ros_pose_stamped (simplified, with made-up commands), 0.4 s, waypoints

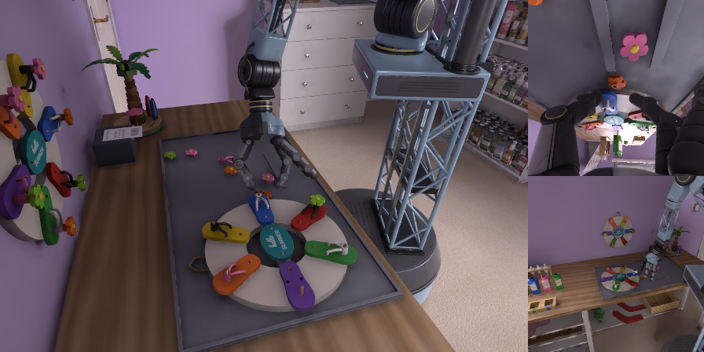R 455 430 59, -8 46 -88, -98 -19 -1, 46, tips 0 -35 176, 30 125 157, 0 34 178, -30 124 157. Camera 416 1153 579, 5 -82 -57, -100 -6 1
pose: {position: {x: 0.4552, y: 0.4296, z: 0.0594}, orientation: {x: -0.750, y: 0.615, z: 0.184, w: 0.156}}
gripper: {position: 0.0455}
thumb: {thumb_x: 0.0000, thumb_y: -0.0352, thumb_z: 0.1760}
index: {index_x: 0.0303, index_y: 0.1247, index_z: 0.1567}
middle: {middle_x: 0.0000, middle_y: 0.0336, middle_z: 0.1778}
ring: {ring_x: -0.0303, ring_y: 0.1245, ring_z: 0.1569}

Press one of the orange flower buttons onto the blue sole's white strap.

pose: {position: {x: 0.4547, y: 0.4304, z: 0.0308}, orientation: {x: -0.747, y: 0.618, z: 0.187, w: 0.159}}
gripper: {position: 0.0451}
thumb: {thumb_x: 0.0000, thumb_y: -0.0353, thumb_z: 0.1760}
index: {index_x: 0.0303, index_y: 0.1245, index_z: 0.1572}
middle: {middle_x: 0.0000, middle_y: 0.0336, middle_z: 0.1777}
ring: {ring_x: -0.0303, ring_y: 0.1244, ring_z: 0.1573}
